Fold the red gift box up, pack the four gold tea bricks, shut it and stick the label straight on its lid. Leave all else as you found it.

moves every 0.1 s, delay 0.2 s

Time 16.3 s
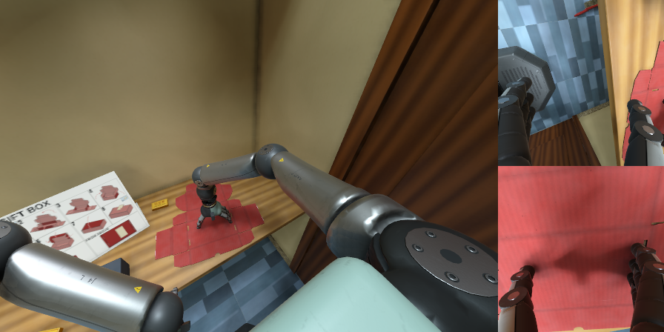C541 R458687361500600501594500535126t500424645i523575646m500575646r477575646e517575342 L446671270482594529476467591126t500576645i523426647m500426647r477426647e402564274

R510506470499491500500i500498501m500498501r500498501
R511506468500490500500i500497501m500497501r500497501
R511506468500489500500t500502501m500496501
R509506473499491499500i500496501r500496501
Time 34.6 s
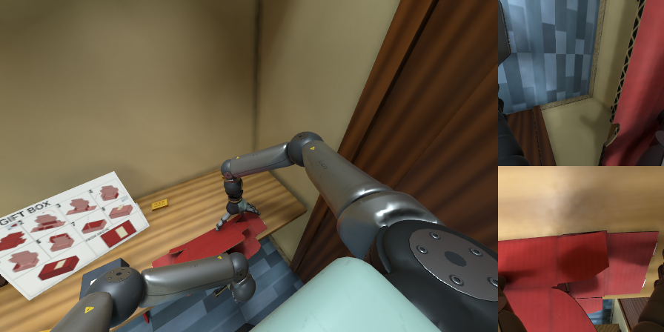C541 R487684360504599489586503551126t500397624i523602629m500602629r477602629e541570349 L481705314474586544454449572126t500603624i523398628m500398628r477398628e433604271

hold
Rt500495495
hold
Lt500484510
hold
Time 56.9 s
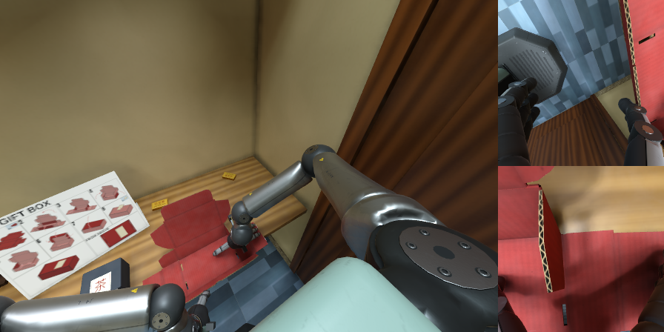C541 R486691339486594532586496551126t500397624i523602629m500602629r477603628e551579347 L464682274502597526495475597111t500563647i523434647m500434647r477434647e391591256

L489504525t500496498i500511500m500511500r500511500e494494498
L491506521t500496499i500510500m500510500r500510500
L493505517t500495499i500504500m500504500r500504500
L495504513t500495499i500503500m500503500r500503500
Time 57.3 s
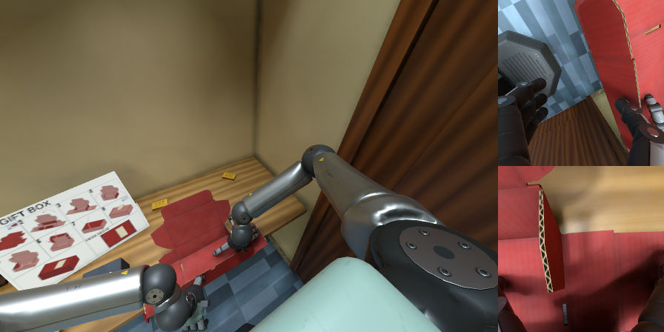C541 R486691339486594532586496551126t500397624i523602629m500602629r477603628e551579347 L459681285502597526495474597092t500557646i523447647m500447647r477447647e387586255

Rt500506505 L497502510t500504500i500502500m500502500r500502500
L498501508t500494501i500509500m500509500r500509500
L499500507t500481498i500515499m500515499r500515499
L499500507t500478497i500514499m500514499r500514499
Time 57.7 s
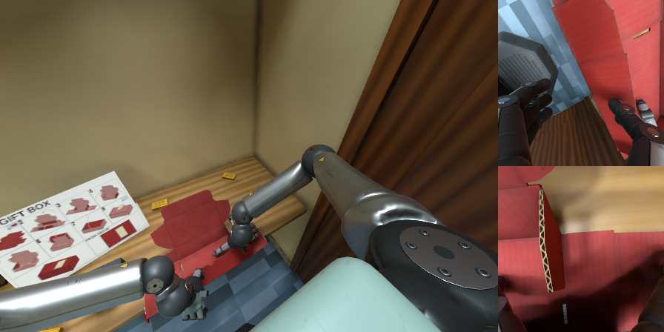C541 R486691339486594531586496551126t500397624i523602629m500602629r477603628e551579347 L457682291502597526495474597077t500548645i523453647m500453647r477452647e387585255

L499500505t500507499i500494500m500494500r500494500
Rr500490507 L502498498t500517500
Rt500507505 L507493489t500524500
L512491481t500521500
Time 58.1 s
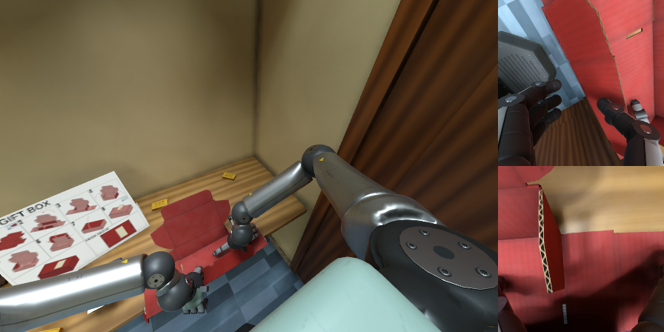C541 R486691339486594531586496551126t500397624i523602629m500602629r477603628e551579347 L457681293502597526495474597055t500533644i523461647m500461647r477461647e388585256

L515495477t500516499
L515499474t500511499
L514499472
L511495476498498499500t500503500e509500508
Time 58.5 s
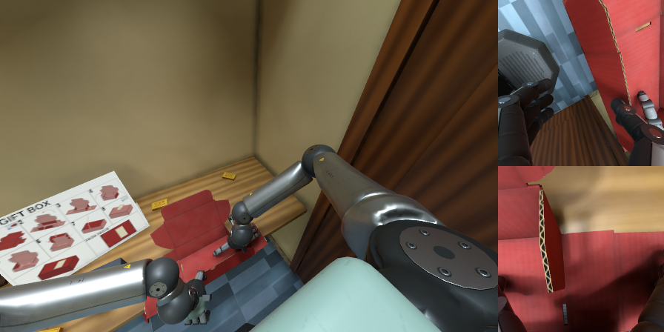C541 R486691339486594531586496551126t500397624i523602629m500602629r477603628e551579347 L461679286502597526495474596082t500553645i523453647m500453647r477453647e389586257

L506489488496495498500t500494501e506485514
L501483499493492496500t500491501e500475512
Rt500507506r500489508 L498479504489489494500t500491501e493471506
L496479508488487492500e485476496
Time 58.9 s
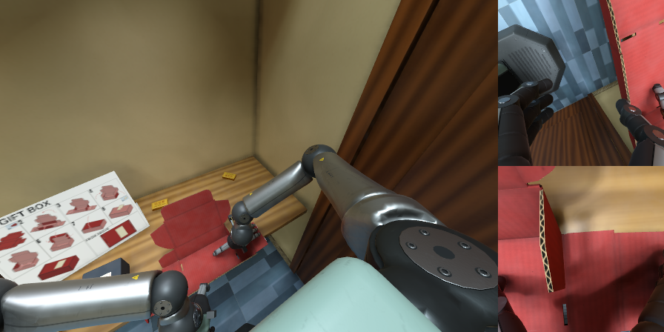C541 R486691339486594531586496551126t500397624i523602629m500602629r477603628e551579347 L466676277503597524491477597087t500558644i523453647m500453647r477453647e393585261

L493482514489486489500e480484485
L492487517491488489500
Rr500488508 L492491516493491491500
Rt500508506 L495495511496494494500
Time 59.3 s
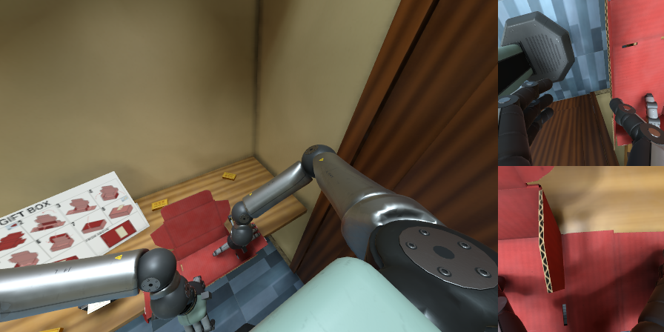C541 R486691339486594531586496551126t500397624i523602629m500602629r477603628e551579346 L464668280512599509471494596079t500550645i523453647m500453647r477453647e387575260

L497498505
hold
hold
hold
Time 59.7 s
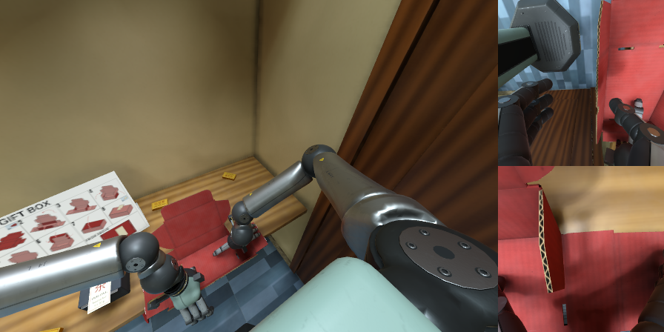C541 R486691339486594531586496551126t500397624i523602629m500602629r477603628e551579347 L462665285520598504462504592078t500549645i523453647m500453647r477453647e383574255

hold
Rr500488508 L501501500
hold
Rt500508507
L500500500
Rt500509507
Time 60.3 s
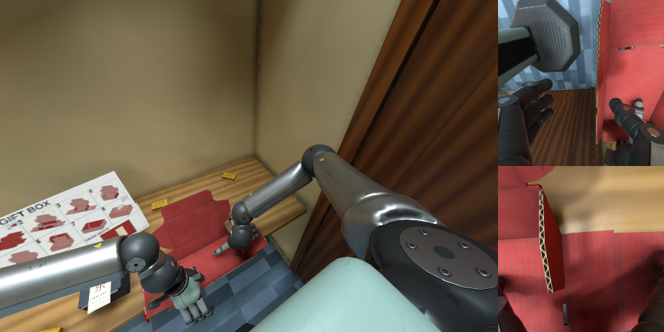C541 R486691339486594531586496551126t500397624i523602629m500602629r477603628e551579347 L462666285520598505462504592078t500549645i523453647m500453647r477453647e383574255

Rr500488508
hold
R505510499 L502500501 B500502500
R507510500 L504500502 B500505500
R509510501 L506500503 B500507500
R511510502 L507500504 B500509500
R513510503t500510507r500487508 L509499506 B500511500
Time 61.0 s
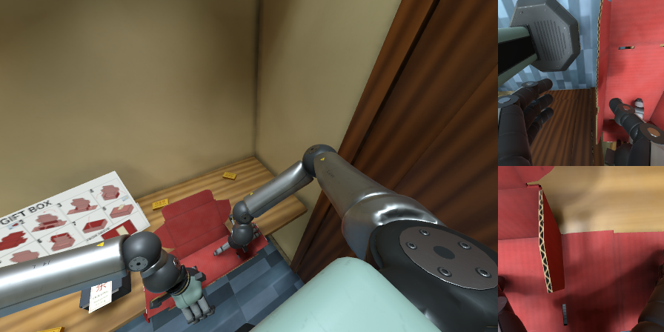C541 R487691340486594531586496551126t500397624i523602629m500602629r477603628e553578347 L464666286520598504462504592078t500549645i523453647m500453647r477453647e384574257

R514510504 L511499506 B500512500
R515510504 L511500507 B500513500
R516510505 L513500507 B500515500
R517510506 L513500507 B500516500
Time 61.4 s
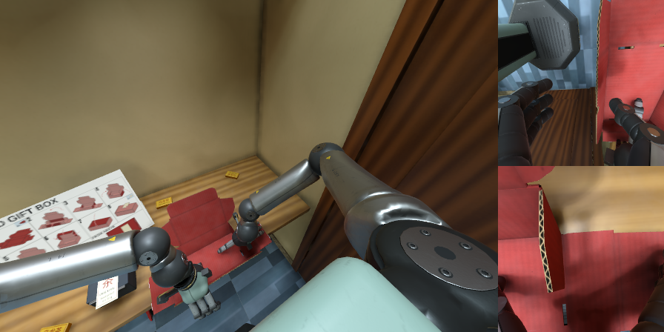C541 R492691343486594531586496551126t500397624i523602629m500602629r477602628e558577347 L468666289520598505462504592078t500549645i523453647m500453647r477453647e388575261

R517510506t500510508 L513500507 B500516500
R517510505 L513500507 B500515500
R517510505r500488508 L513500508 B500515500
R516510505 L513499508 B500514500
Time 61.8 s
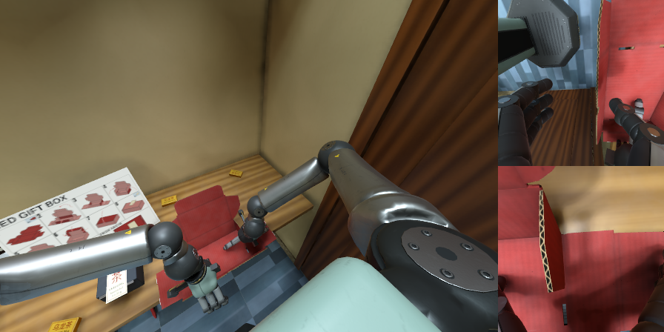C541 R497691346486594532586496551126t500397624i523602629m500602629r477602629e564575346 L474666292520598505462504592078t500549645i523453647m500453647r477453647e393576265

R515510504e506499499 L512499507 B500513500
R513510503e504500499 L510500505 B500512500
R512510502 L508500504 B500510500
R510510501t500511508 L506500504 B500508500
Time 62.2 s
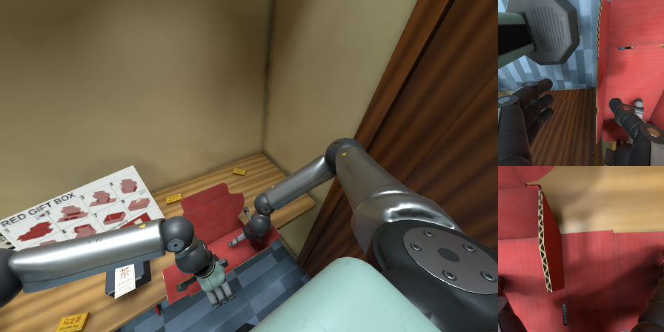C541 R502691349486594532586496551126t500397624i523602629m500602629r477602629e568572346 L479666295520598504462504592078t500549645i523453647m500453647r477453647e398576269

R508510500 L506500503 B500506500
R506510499 L504500502 B500504500
hold
hold
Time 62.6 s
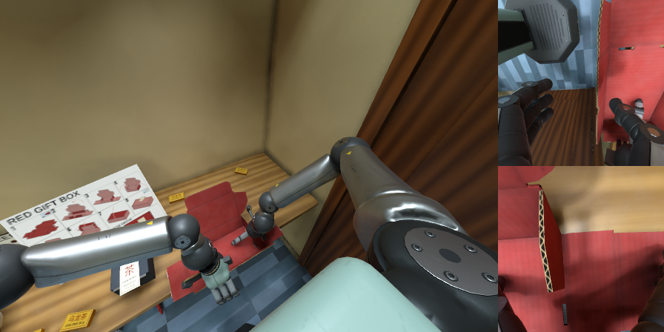C541 R504691351486594532586496551126t500397624i523602629m500602629r477602628e571572346 L481666297520598505462504592078t500549645i523453647m500453647r477453647e400576270

R503510497
hold
hold
R501504498 L497498505495498498500
R503508497t500511509e501508498 L493497512490496495500
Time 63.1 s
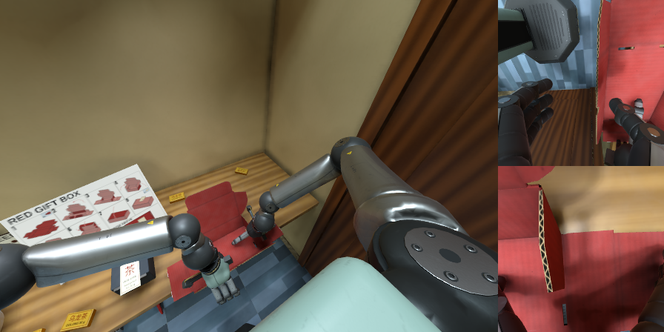C541 R505691351486594531586496551126t500397624i523602629m500602629r477602628e571572346 L481666297520598505462504592078t500549645i523453647m500453647r477453647e400576270

R503510497e501510497 L489498518486495492500
R503510497t500510508r500490507e499508498 L488504520485495491500
L491518515489496493500
L496530508494498496500
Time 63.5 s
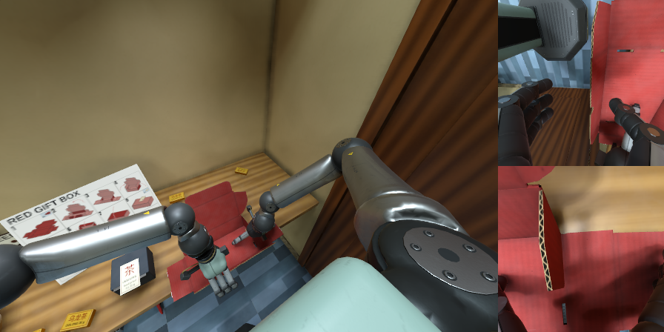C541 R505690351486594532586495551126t500398625i523602629m500602629r477601630e571572345 L479665301527596493458518589078t500549645i523453647m500453647r477453647e399576270

Rr500491507 L498533503
L498527503
Rr500491507 L495517508500499500500
Rr500491507 L491507515
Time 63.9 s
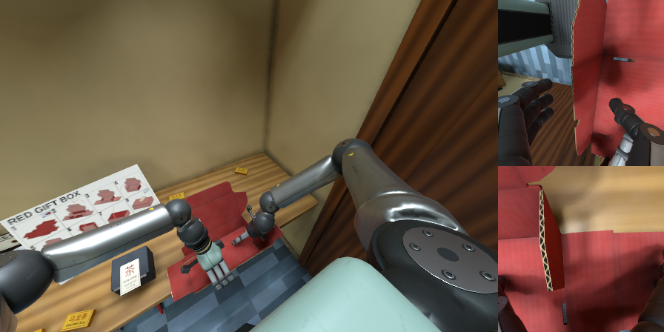C541 R505691351486594532586496552126t500398625i523602629m500602629r477601629e572573345 L476676306534593483457531585078t500549645i523453647m500453647r477453647e402582270

Rt500509507 L489501518
Rr500491507 L490500516
L494504510
L498509504r500501500
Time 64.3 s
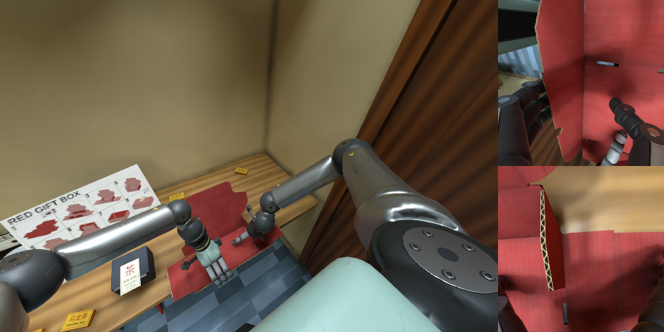C541 R505691351485594531586496552126t500398626i523602629m500602629r477602629e572573345 L473681311534593484457531585078t500549645i523453647m500453647r477453647e405583271

Rt500508507 L500512500
L500512499
Rt500508506 L500512498t500499500i500502500m500502500r500501500
Lt500498500i500504500m500503500r500503500
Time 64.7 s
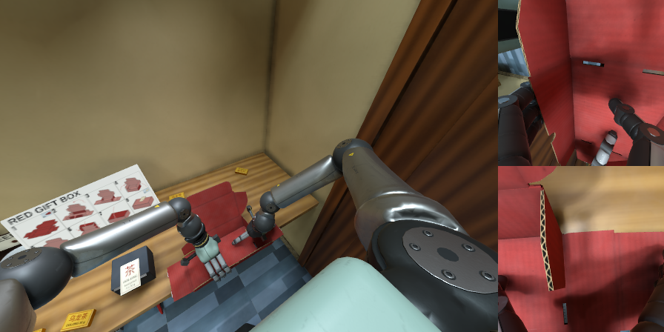C541 R504691351485594531586496552126t500398626i523602629m500602629r477602629e572573345 L471683314534593484456530585077t500548645i523452646m500453647r477452647e407584272

Lt500499501
Rt500507506r500491507 Lt500498501i500506500m500505500r500505500
Rt500507506
Lt500500501
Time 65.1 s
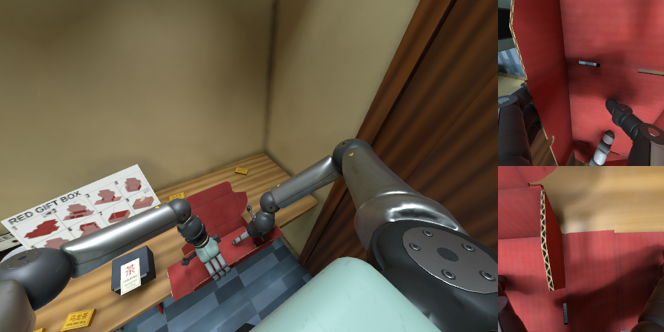C541 R504691351485594531586496552126t500398625i523602629m500602629r477602628e572573345 L471684316533594487456528585071t500543644i523453646m500454647r477454647e407584272

Lt500501501
hold
R503506497 Li500501500r500501500
R503498497t500506505 Lt500502501m500501500
R505490499
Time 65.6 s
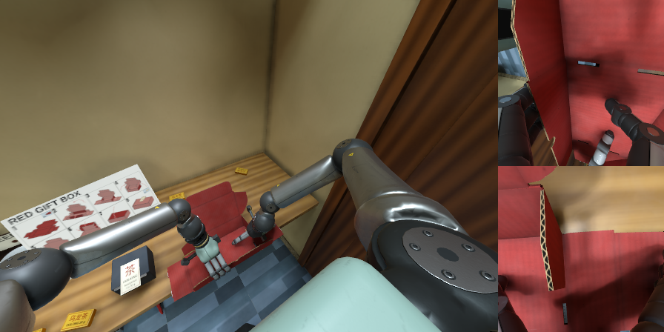C541 R504691351485594531586496552126t500398625i523602629m500602629r477602629e572573345 L471684316532594487456527585068t500543644i523457646m500457647r477457647e407584272

R508481501500500499500r500494505
R511470504500501498500t500499499r500501499
R513462506499501498500t500495496r500506495
R517463508499501497500r500507495
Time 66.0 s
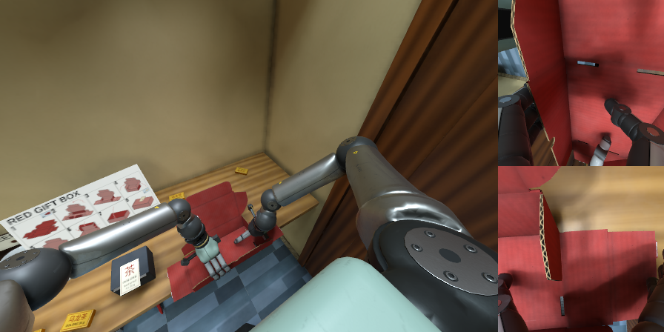C541 R507684350487594531585495552126t500403630i523602629m500602629r477595635e576568344 L471683315532594487456527585067t500542644i523457646m500457647r477457647e406584271

R522470510499501497500r500506496
R527482512498501497500t500498498
R533491515497501496500
R533499518497500496500t500499499
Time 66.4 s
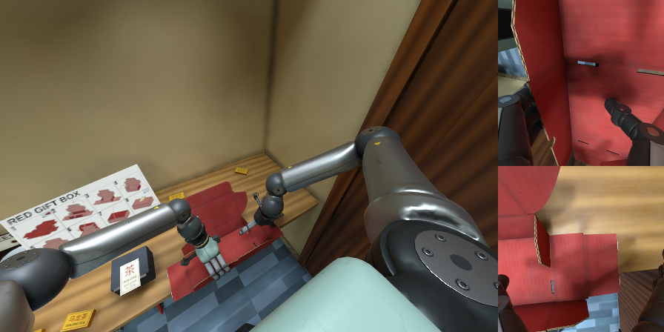C541 R516671355491595530586493551126t500399626i523602629m500602629r477602629e587560341 L471684315532594487456527585068t500542644i523457646m500457647r477457647e407584271

R527506518496500496500
R517514518495501495500e494499505
R504522519494501495500
R494526521493501495500
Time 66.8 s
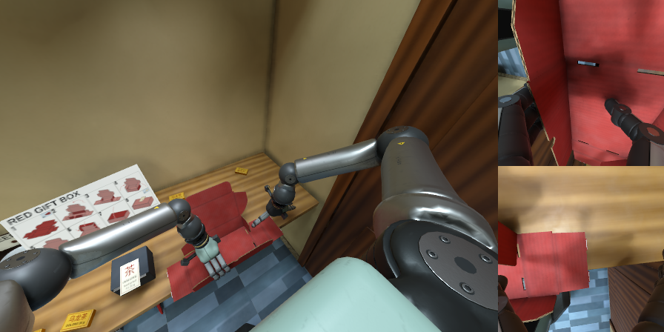C541 R527671362495597525586491551126t500398625i523602629m500602629r477603629e593559337 L470684315532594487455527585068t500542644i523457646m500457647r477457647e406584271

R490526522491501495500
R486521525489501494500
R480512528486501493500
R476505526484502493500
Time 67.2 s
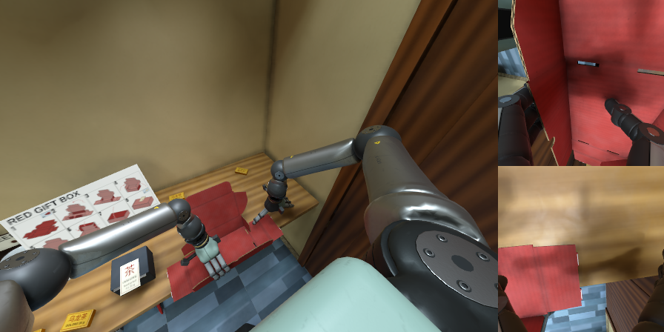C541 R527681370503599514586490551126t500398625i523602629m500602629r477603629e580562343 L471683315532594487456527585068t500542644i523457646m500457647r477457647e406584271

R478501521486502494500
R479499511491501496500
R479497497496501498500
R480497488
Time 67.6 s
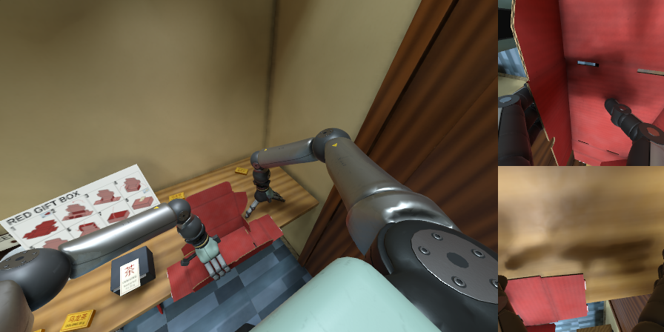C541 R517685381514599491586493551126t500398625i523602629m500602629r477603629e549568348 L471683315532594487456527585067t500542644i523457646m500457647r477457647e407584271

R481497486
R487497485
R497498482
R503499480
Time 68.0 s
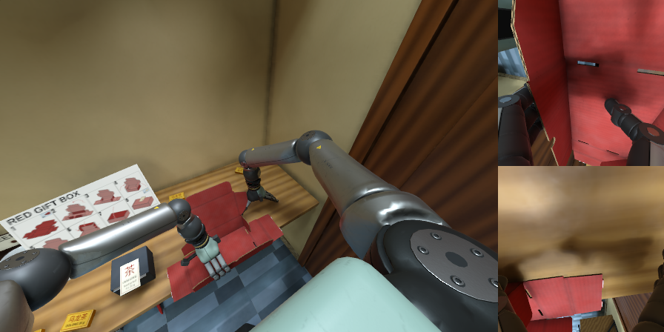C541 R510684378515598488586493550126t500398625i523602629m500602629r477603629e546569348 L471683315532594487455527585068t500542644i523457646m500457647r477457647e407584271

R503498483t500499499
R502497490
R499498493
R496499498501498498500
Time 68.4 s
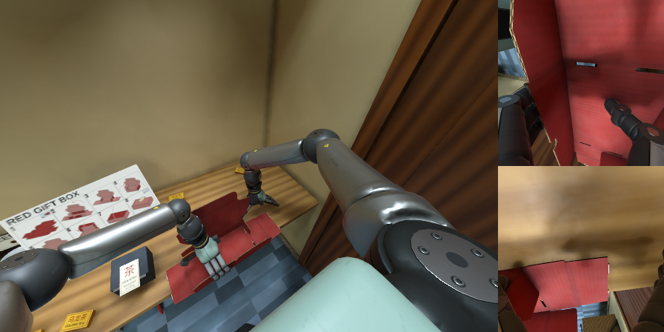C541 R511683372513598488587495549126t500398625i523602629m500602629r477603629e551568348 L470683315532594487455527585067t500542644i523456646m500457647r477457647e406584271

R493501503
R496502508t500498498
R503502510
R513502514
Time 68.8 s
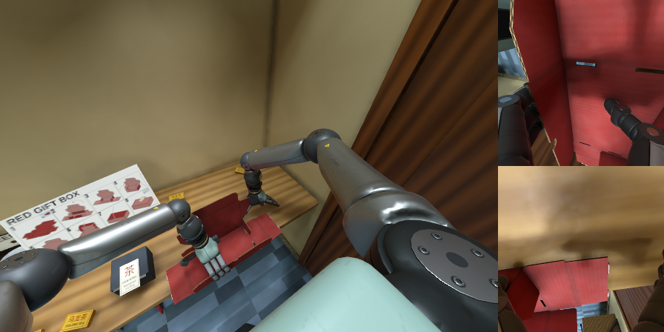C541 R510684372513598487587495550126t500398625i523602629m500602629r477603629e550568348 L470684314532594487455527585067t500542644i523456646m500457647r477457647e406584271

R520502518t500499500
R523502515502500500500t500499500
R521500506505499502500t500501500
R521498496510499504500
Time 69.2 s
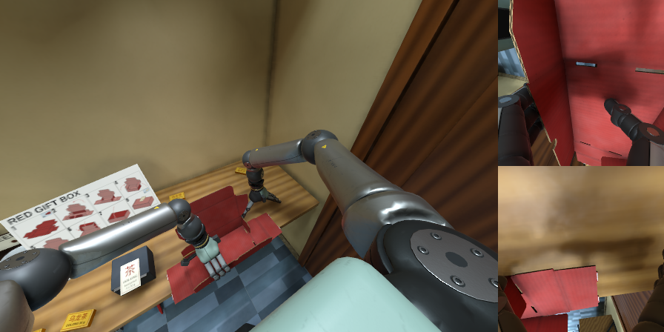C541 R515685378515598488586493551126t500397625i523602629m500602629r477603629e550568349 L471684315532594487455527585067t500542644i523456646m500457647r477457647e407584271

R522496487514499505500t500501500
R522495483515499506500
R517496485512499505500
R511498490508499504500t500499500
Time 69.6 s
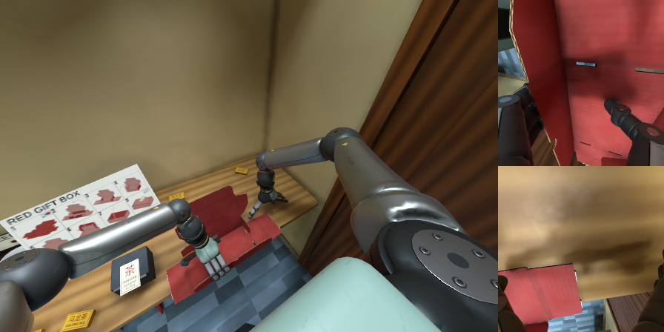C541 R526684377508600505586490551126t500398625i523602629m500602629r477603629e573564346 L470684315532594487455527585067t500542644i523456646m500457647r477457647e406584271

R504499496
hold
hold
hold
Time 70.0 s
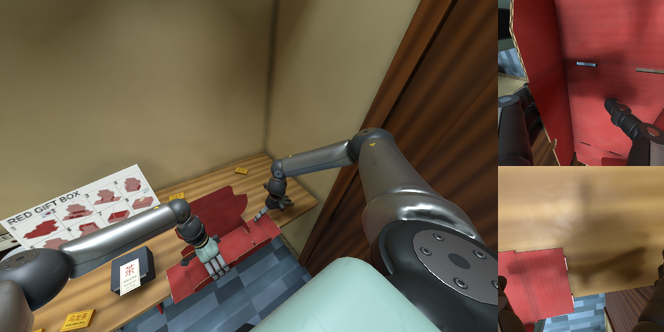C541 R529683374503599514586490551126t500397625i523602629m500602629r477603629e580564343 L470684315532594487455527585067t500542644i523456646m500457647r477457647e406584271

hold
hold
R500499498
hold
hold
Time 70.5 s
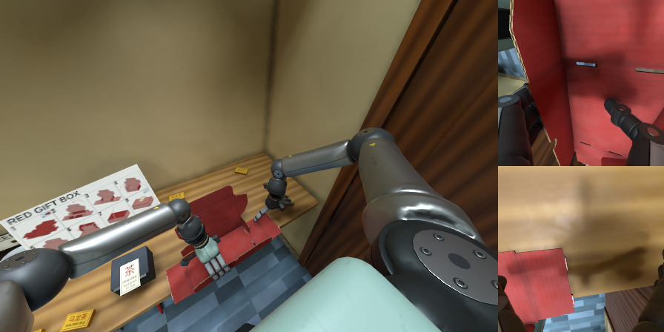C541 R529683374503599514586490551126t500397625i523602629m500602629r477603629e580564343 L470684315532594487455527585067t500542644i523456646m500457647r477457647e406584271

hold
R504497493498505501500t500505504i500496503m500496503r500495503e501496500
R508494485495511502500t500508507i500492505m500492505r500491505e508496497
R511490476492517504500t500511509i500489507m500489507r500489506e516498493
R514488470489522505500t500511509i500488507m500488507r500490505e522496490
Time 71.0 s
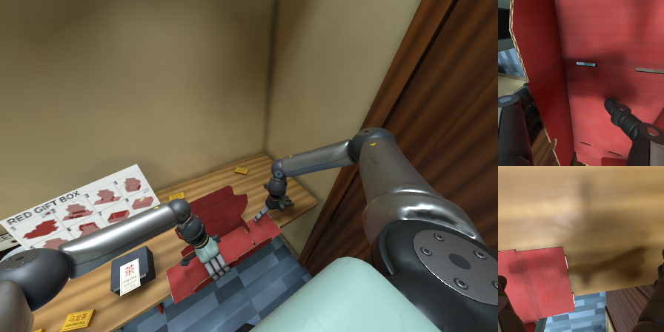C541 R530683373503599513587491548126t500398625i523601629m500602629r477602630e581563343 L470684315532594487455527585067t500542644i523456646m500457647r477457647e406584271

R513486467488525505500t500503502i500499500m500499500r500501499
R512485467488525505500t500513508i500494503m500494503r500495503
R511485467487525505500t500501501i500497502m500497502r500497502
R512487465487526504500i500498501m500498501r500497501
